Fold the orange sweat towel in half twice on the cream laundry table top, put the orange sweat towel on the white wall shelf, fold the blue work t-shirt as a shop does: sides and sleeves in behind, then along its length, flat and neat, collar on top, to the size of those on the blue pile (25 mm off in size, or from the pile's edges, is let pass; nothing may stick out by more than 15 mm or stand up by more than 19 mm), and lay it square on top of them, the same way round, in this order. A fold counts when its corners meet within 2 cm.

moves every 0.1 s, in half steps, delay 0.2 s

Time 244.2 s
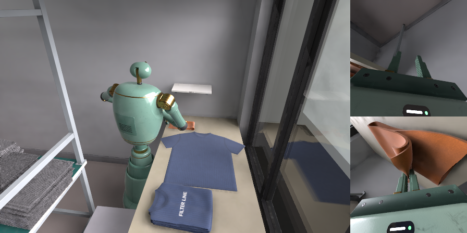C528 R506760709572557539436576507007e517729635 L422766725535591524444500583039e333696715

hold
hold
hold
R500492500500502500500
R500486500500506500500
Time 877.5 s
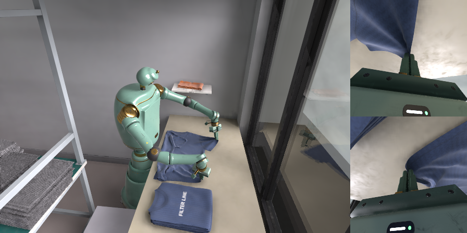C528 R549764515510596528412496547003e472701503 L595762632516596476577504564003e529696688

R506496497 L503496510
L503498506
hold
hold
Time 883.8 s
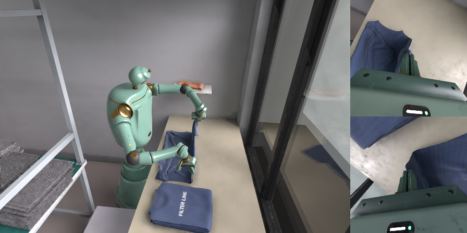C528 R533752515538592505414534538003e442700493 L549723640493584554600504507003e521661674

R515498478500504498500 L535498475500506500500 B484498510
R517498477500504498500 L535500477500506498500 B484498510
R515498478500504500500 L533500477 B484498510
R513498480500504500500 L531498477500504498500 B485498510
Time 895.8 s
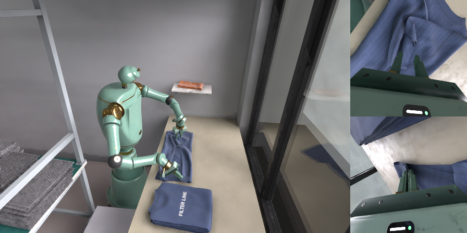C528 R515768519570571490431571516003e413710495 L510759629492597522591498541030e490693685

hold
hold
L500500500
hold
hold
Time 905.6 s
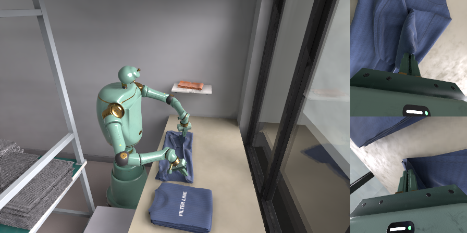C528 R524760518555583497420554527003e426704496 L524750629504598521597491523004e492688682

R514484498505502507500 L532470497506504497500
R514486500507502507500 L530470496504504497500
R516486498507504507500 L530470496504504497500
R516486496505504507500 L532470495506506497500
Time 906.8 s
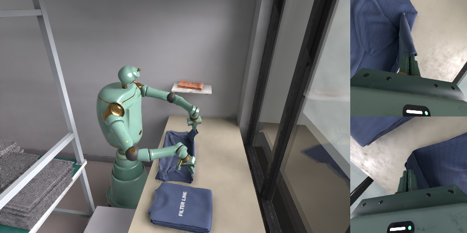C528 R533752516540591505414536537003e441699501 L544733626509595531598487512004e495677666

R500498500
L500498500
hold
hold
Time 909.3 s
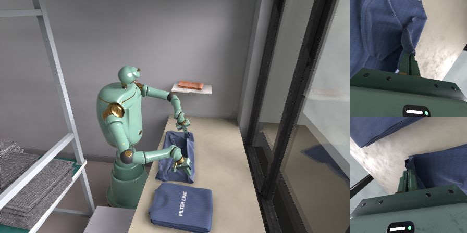C528 R528758517550586497418549529003e431703497 L524743627532589532590461520004e494682680

R490508501495498493500 L468520503497500492500
R490508501495498491500 L468522503497500490500
R490508501495498491500 L468524503497500490500
R488508502497498492500 L470524502497500490500
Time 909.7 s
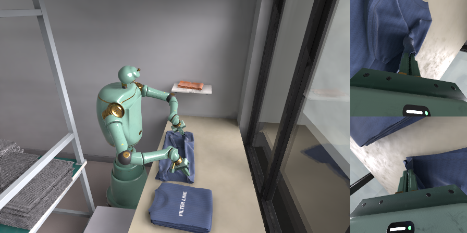C528 R526760517555583494420554525003e427705497 L518747627539587530587454521004e493686682

R490506501497498492500 L472522502497500492500
R492506501495498495500 L476518501497500492500
R494504503497498494500 L482514501499500494500
L488510502499500496500
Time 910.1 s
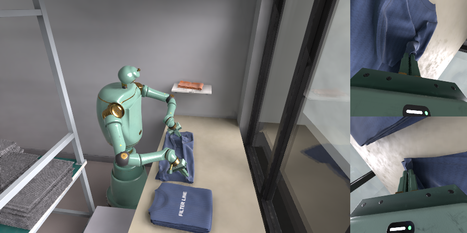C528 R523762518560579492423560522003e424706496 L511753627545585528583449522004e491690683

R498500500
hold
hold
hold
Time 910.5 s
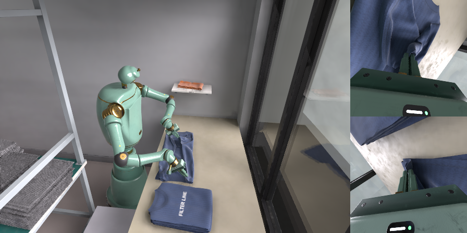C528 R523763518561579492424561521003e423706496 L509754628547584527582447522004e491691683

hold
R498500500 L496502501500498498500
R498502500498500498500 L494504499
R496502499497500496500 L492508499500500498500
R494502501497498496500 L490510499499500496500
R492504501497498496500 L486512498
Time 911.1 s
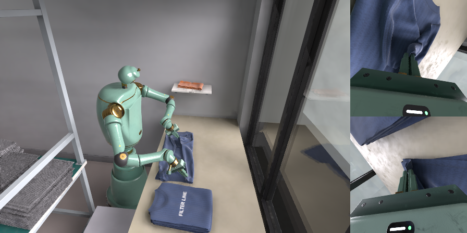C528 R523763518562578492425562521003e422707496 L509755627547584528581446523004e491692683

R492506501497498494500 L486514498499500496500
R492508499 L486516498499498494500
R492508499499498496500 L484516498
R492506501497498494500 L484516498499498496500
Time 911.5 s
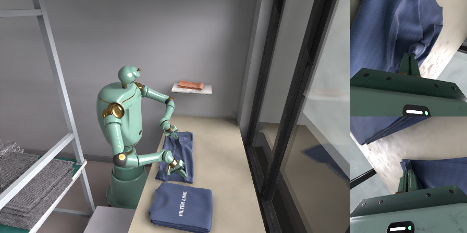C528 R521764518565576491426565519003e420707496 L506758627550582527580444523004e490694681

R492506501497500494500 L484516498497500494500
R490508499497500494500 L486514498497500494500
R490508499497500494500 L486514498499498494500
R492506499 L488514498
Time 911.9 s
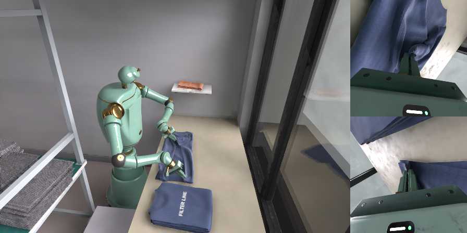C528 R520766518567573491429568517003e417709496 L502762627553581527577442525004e488697680

R494508501499500496500 L490512499499500496500
R496504501 L490510499499500496500
R494504501498500498500 L492506499
hold
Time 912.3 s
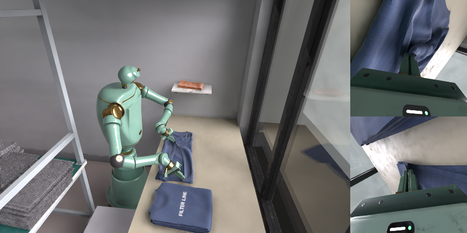C528 R518768518570571490431570516003e416710496 L500765626555579527575439526004e487699679

hold
hold
R500498502500500500514 L500500500500498498515
hold
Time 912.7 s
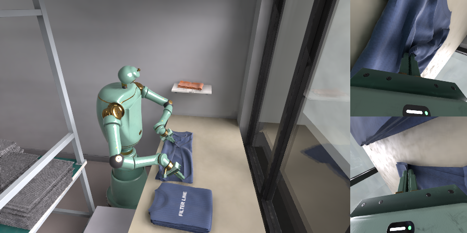C528 R518768518570571489431571516003e415710496 L499765626555579527575439526004e487700678

L498500500500500500500
hold
hold
hold
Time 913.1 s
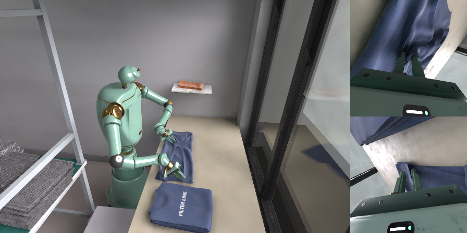C528 R518768518570571489431571516017e415710496 L499765626556579527574438526019e487700678

hold
R494496501 L496494499
R488490502500500500504 L491488495500500500505
R482486501 L485484492
R478482503502500500503 L483480492500500502504
R476478503503498508500 L481476497499502508500
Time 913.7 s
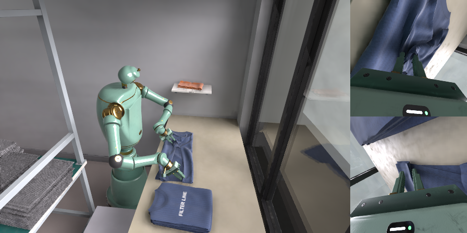C528 R516766518570571489431571516021e414709495 L498763625556579527574438526024e487699677

R479474505504498516500 L482474503498504514504
R481470507507498521500 L487474510497506521500
R479470507510498525504 L488476514496506525503
R479474507510498527500 L490480514496506525500
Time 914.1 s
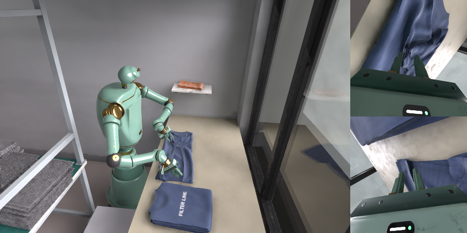C528 R511761519563577493425563517024e413704491 L494758625548584524581446525031e489696680

R477476509508496527500 L494482513496508525503
R475478512510496525500 L496484511500508526500
R473480512512498525503 L497488508502506528500
R473482512512498525500 L501490506504506528500
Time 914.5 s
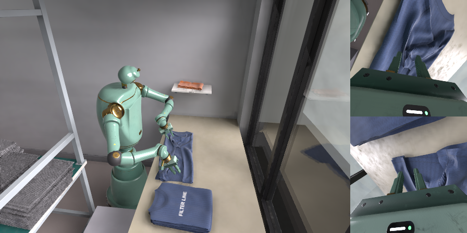C528 R506756521548588499414547519028e416698488 L493754628532592520591464521037e489693688

R472484514509498523500 L505490505504506526505
R470486518509498523500 L509490505502506526500
R468486519511498523500 L511490504502506526500
R470490518511498521500 L512492502503506524500
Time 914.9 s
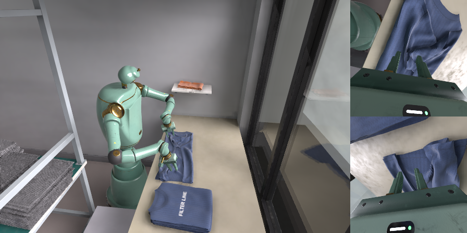C528 R500753524532595507407530521031e418695487 L494752629514597521597483516042e490690690

R474492516509498517503 L512496500503504520500
R480494513506498513500 L510498501502504516500
R485496510503498510500 L506498501501502510503
R493498505503500506500 L504498499501502506500
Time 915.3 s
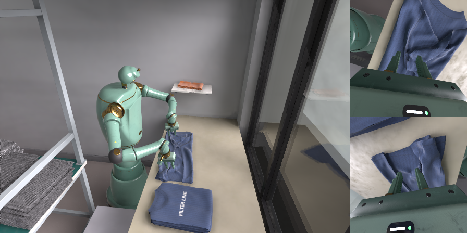C528 R494751528520597513404517522034e419693487 L496751630499597523599498512042e491689689

hold
hold
L498500502
hold
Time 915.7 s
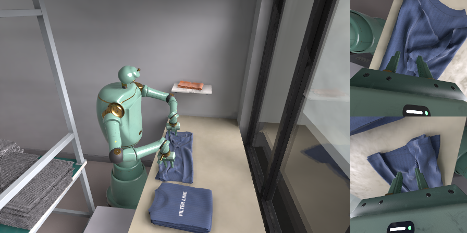C528 R493751528517597514403514522034e420693487 L497751629497597523599501511045e491689689

hold
hold
R498500498 L499502504
R497502496500498502500 L497504510502502500500e495508507
R495506493501496504500 L496506517504504499500
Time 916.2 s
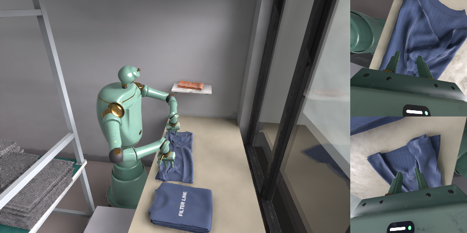C528 R493751528517597514403514522034e420693487 L497751630497597523599500511045e491689689

R495508491501496504500 L497508523506504499503
R492510487501496506500 L496512527506504501500
R492512485501496506503 L494516529506506501504
R492514485501494506500 L496518527508506501500
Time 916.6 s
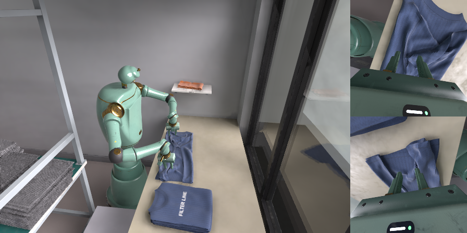C528 R492753525513598515402510519035e419693487 L496754635498596528600500508045e490690691

R492516485501494506500 L496518525508506501505
R493520483501494508500 L496520525506506499500
R493522483501494508500 L495522523506504499500
R492520487501494506500 L495522519506504501500
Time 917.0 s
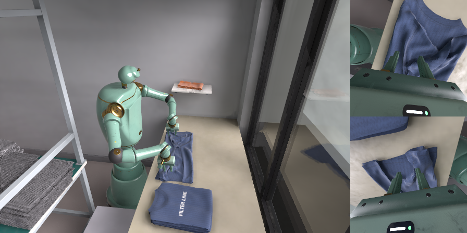C528 R491757522508598517401505515037e419693487 L495757640499595532600500503050e488692694

R492518487501494506503 L496520515
R494514489501494504500 L497516510504502499500
R497510492 L499510508
L499506504
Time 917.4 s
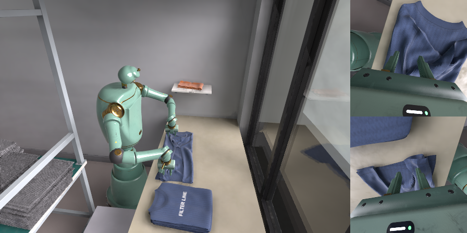C528 R489761519502598518401501510040e420694488 L495762644499593536600500501050e487694695

hold
R500500500
hold
R498500500500500502500
hold
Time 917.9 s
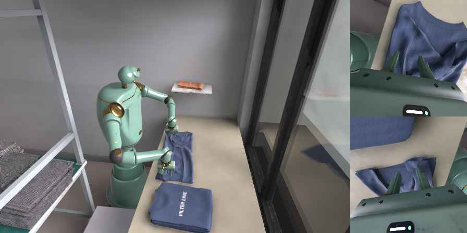C528 R489762519502598518400501510040e420695488 L495763644500593536600500501050e487695695

hold
L500502500
L500504500
L498508500
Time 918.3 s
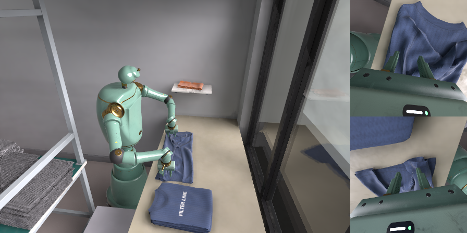C528 R489762519502598518400500510040e420695488 L495763644500593536600500501050e487695695

L498512502500500502500
L500514502
L500516502
L500516502
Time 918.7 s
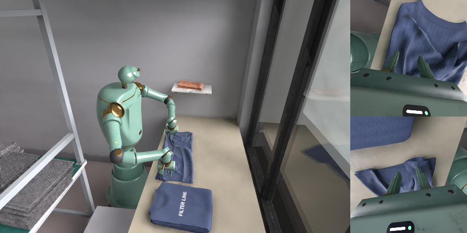C528 R489762519502598518400500510040e420695488 L495765644499593536600501501050e486696694

L498512502
L500508500
L500506500500500502500
hold
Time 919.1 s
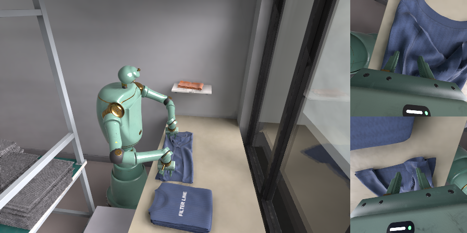C528 R489762519502598518400500510040e420695488 L495768645499593536600501501050e485698694

hold
hold
L498500502
L498502500
L500504500
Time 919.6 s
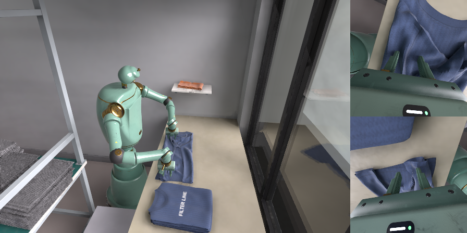C528 R489762519502598518400500510040e420695488 L495769645498593536600502501050e485698694

L500504500
L500504500
L498504500
L498504500
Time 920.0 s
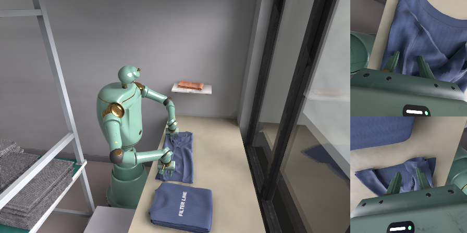C528 R489762519502598518400500510040e420695488 L495770645498593536600502501050e485699694

L500504500
hold
hold
hold
hold
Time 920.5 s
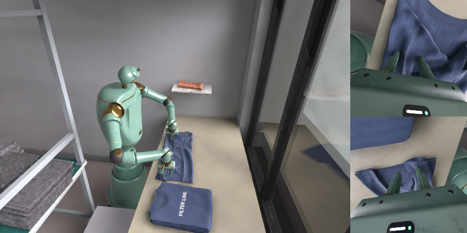C528 R489762519502598518400500510040e420695488 L495770645498593536600502501050e485699694

L498502500500500500505
L496504501
L494502501500502500505
L492502501
L494504501500500500505
L492504501
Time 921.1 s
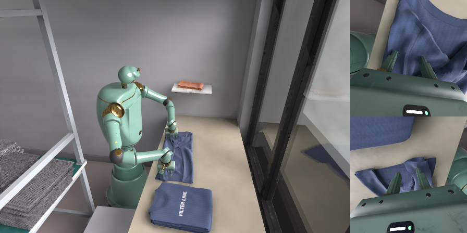C528 R489762519502598518400500510040e420695488 L494770644499593537600501500059e484699694

L492502501498500500505
L492502501
L492504501500500502505
L492504501
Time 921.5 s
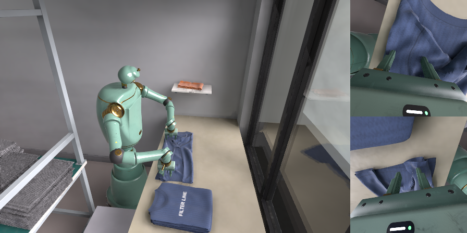C528 R489762519502598518400500510040e420695488 L493770644499593536600501500069e484700694

L494504501
hold
hold
hold
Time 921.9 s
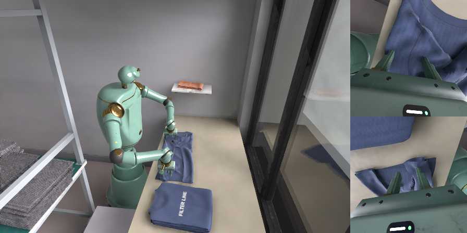C528 R489762519502598518400500510040e420695488 L492770644499593536600501500074e484700694

L494502503500500502503
L490502503
L490502503500498502504
L492502501
hold
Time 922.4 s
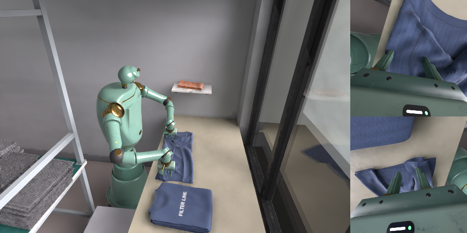C528 R489762519502598518400500510040e420695488 L491770645499593536600501501081e484700694

L496504503
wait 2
L496494501
L496486501
R500498500 L498474498500500500500
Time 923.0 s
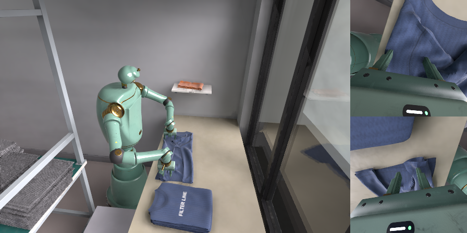C528 R489762519502598518400500510040e420695488 L491770645499593536600501501081e484699694

L499464496500502498494
L503458492498508498495
L506458487494514501491
L515458478492520501500
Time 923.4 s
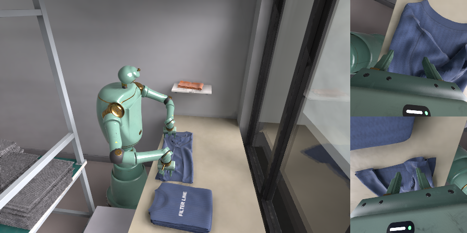C528 R489761519502598518400500510040e420695488 L490764644500593536600500500075e487695695

L524460470492524501491
L532468467490526501500
L534476467490526501494
L530486469490528501500
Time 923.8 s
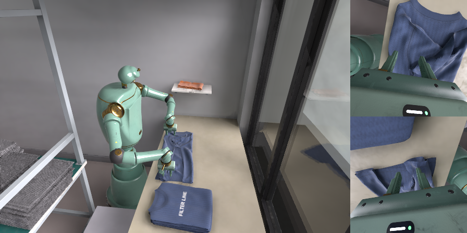C528 R489762519502598518400500510040e420695488 L495755638505596529598501481056e489691694

L527496474492528503494
L525500476494528503500e493520491
L523500476494528501493
L523502476494528501500
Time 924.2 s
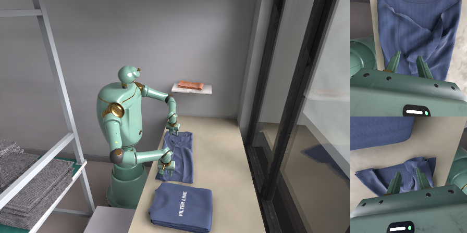C528 R489761519502598518400500510040e420695488 L501753632507597523593501464044e488694691

L521504479494526503496
L519504479494524503500
L516504484494522501500
L512504488494516501500
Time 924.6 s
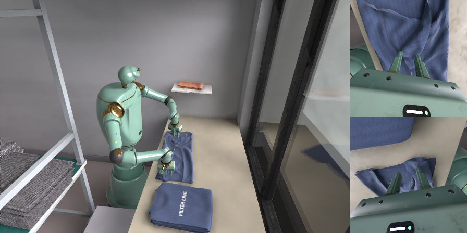C528 R489762519502598518400500510040e420695488 L506754627509598517584502446033e487696689

L509502493496512501500
hold
L500500498500502500497
hold
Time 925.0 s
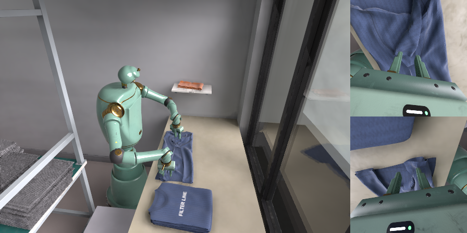C528 R489762519502598518400500510040e420695488 L509755625510599513577501436033e487698689

hold
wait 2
R498502500498500500500
R498506500496498503500
R498510500497498505500
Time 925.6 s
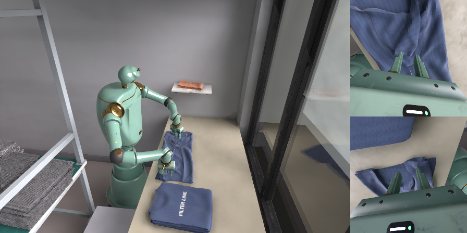C528 R489762519502598518400500510040e420695488 L508755625510599513577501436030e487698688

R498512498497498505500
R496516499495496505500
R496518499493496507500
R496518499495498507500
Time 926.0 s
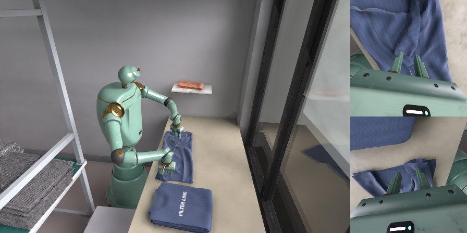C528 R489764519498599515400497508040e422696489 L509755625510599513577501436030e487698688

R498518498497498505500
R498516500
R498514500
R498510500
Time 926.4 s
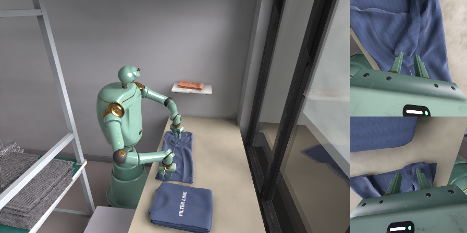C528 R488768518494599511400493506040e424698491 L509755625510599513577501436030e487698688

R500506500
hold
hold
hold
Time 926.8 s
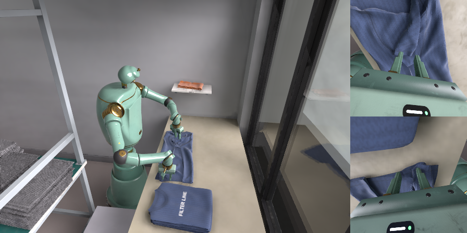C528 R488770518494599511400493506040e424699492 L509755625510599513577501436030e487698688

R500500500500500500497
R502500500500500500489
R502500500
R502500500
hold
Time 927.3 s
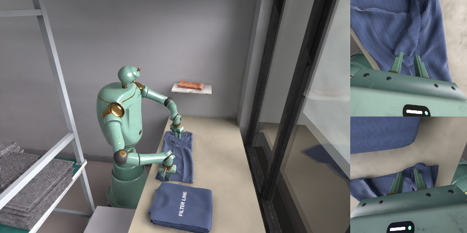C528 R488771518494599511400493506029e424699492 L509755625510599513577501436030e487698688

hold
R500500500498500500490
hold
hold
hold
